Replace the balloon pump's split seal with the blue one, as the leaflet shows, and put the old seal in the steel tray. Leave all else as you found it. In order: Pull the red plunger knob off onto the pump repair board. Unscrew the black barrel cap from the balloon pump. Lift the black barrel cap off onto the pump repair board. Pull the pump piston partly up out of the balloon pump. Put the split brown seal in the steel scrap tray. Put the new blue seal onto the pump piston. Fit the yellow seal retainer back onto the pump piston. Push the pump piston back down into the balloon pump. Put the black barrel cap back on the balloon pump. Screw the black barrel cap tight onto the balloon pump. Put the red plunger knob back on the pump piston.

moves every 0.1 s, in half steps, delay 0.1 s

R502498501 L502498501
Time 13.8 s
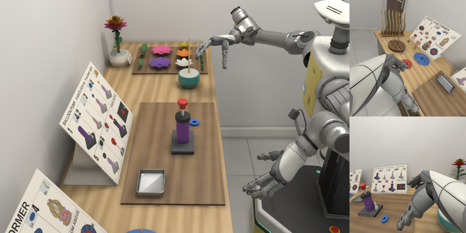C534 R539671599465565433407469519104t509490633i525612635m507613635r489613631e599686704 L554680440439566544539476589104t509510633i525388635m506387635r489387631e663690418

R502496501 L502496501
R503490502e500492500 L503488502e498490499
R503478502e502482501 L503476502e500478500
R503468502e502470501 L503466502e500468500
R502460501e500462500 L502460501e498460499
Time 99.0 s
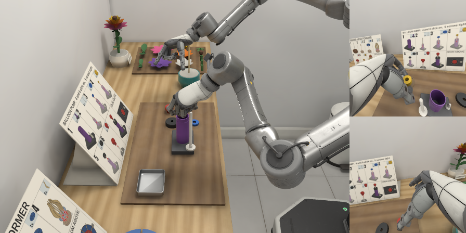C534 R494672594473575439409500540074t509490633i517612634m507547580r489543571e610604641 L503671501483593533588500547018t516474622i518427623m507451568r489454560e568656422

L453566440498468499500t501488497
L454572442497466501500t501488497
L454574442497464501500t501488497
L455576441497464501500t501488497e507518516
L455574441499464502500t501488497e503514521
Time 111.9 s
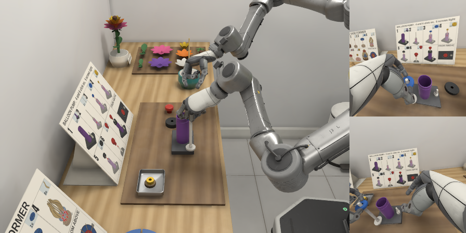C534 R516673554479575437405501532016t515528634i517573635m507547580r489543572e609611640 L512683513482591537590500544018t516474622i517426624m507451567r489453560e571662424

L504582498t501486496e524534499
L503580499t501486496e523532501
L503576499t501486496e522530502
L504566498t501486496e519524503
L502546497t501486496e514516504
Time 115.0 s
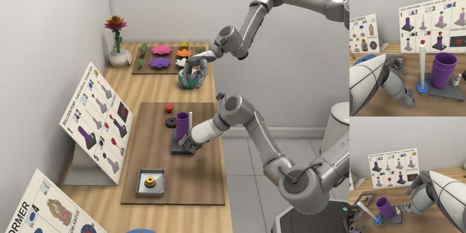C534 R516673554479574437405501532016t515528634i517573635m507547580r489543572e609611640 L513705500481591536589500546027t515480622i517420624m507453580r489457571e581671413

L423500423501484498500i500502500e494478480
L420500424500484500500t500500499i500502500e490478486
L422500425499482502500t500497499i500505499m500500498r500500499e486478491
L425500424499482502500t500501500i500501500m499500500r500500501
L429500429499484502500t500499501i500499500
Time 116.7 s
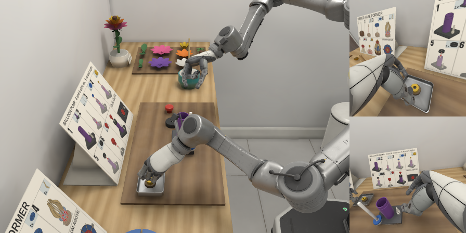C534 R516673554479575437405501533016t515528634i517573635m507547580r489543572e609611640 L479706468473591531575500566021t515475622i517424624m507453580r489457572e577662408

hold
L497510505t500499500i500501500
L494524510
L493532515e494508525
L493534515e493508526
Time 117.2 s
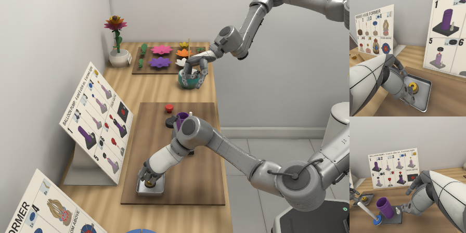C534 R516673554479575437405501533016t515528634i517573635m507547580r489543572e609611640 L477710470474591531575500566020t516475622i517424624m507453580r489457572e577663410

L494530510
L498524506
L502520501
L503516499
L501508498
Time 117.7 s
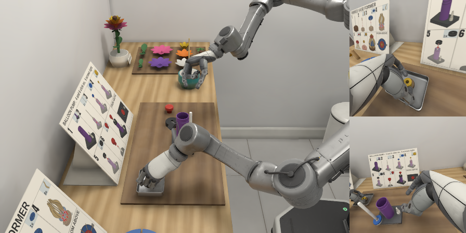C534 R516673554479575437405501532016t515528634i517573635m507547580r489543572e609611640 L476717472473591531575500566020t516475622i517424624m507453580r489457572e576666414

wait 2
L503498499t500498500i500502500
Lt501495500i501505500
hold
Lt501495500i501505500
Lt501495500i500505500
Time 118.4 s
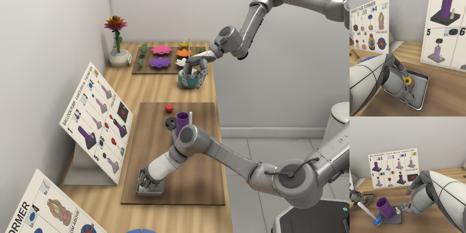C534 R516673554479575437405501533016t515528634i517573635m507547580r489543572e609611640 L476718472473591531575500566013t516470622i518429624m507453580r489457572e577666414

Li500505500
Lt500499499i500502499
Lt500495498i501506497m500500498r500500498
Lt501490497i502510495m500500496r500500497
Lt501488497i502511495r500500497
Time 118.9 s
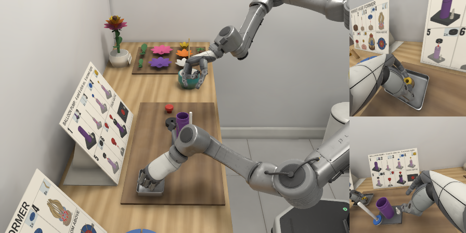C534 R516673554479575437405501533016t515528634i517573635m507547580r489543572e609611640 L476718472473591531575500566010t517468622i518432623m507453579r489457571e577666414

Lt501488497m500500497r500500497
Lt501489497m500500497r500500497
L503496499t501489497m500500497r500500497
L503484499t501489497m500500497r500500497
L501472498t501489497m500500497r500499497
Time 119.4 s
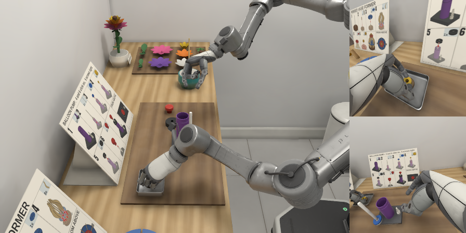C534 R516673554479575437405501532016t515528634i517573635m507547580r489543572e609611640 L476718472473591531575500566008t517467622i518432623m507453574r489457566e577666414

L502462501t501489497i502511496m500500497r500499497
L505452503t501489497m500500497r500499497e487480494
L509430508t501489497m500500497e484472492
L513410513t500489497m500499498r500499498e481466493
L514398516t500489497m500499498e479462496
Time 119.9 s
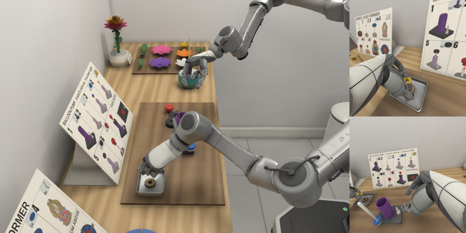C534 R516673554479575437405501532016t515528634i517573635m507547580r489543572e609611640 L477704473473591531575500566008t517467622i519432623m507453569r489455562e575662412

L514396516t500489497r500498499e478462498
L517394518t500489497e476460501
L525400525501502498500t500489497e475462506
L535416538501506498500t500489497
L545436552498510499500t500489497
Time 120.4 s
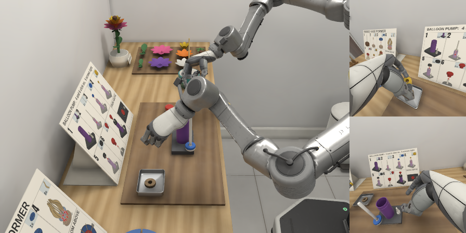C534 R516673554479575437405501532016t515528634i517573635m507547580r489543572e609611640 L482677479473591532576500565009t517467622i519432623m507452568r489453560e570652410

L554462560498514499500t500489497
L560482566500514500500t500489497
L562494570501514498500t500489497e493508526
L562498570501516498500t500489497e492504528
L561498569500516500500t500489497
